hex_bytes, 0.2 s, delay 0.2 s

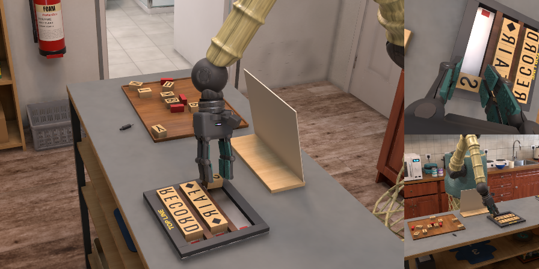R 62 689 999, 11 90 -42, -90 -9 -43, 41. Base. Camera 752, 2 51 86, 100 -4 0

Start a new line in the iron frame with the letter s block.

7D88158238557FB823B98800800800
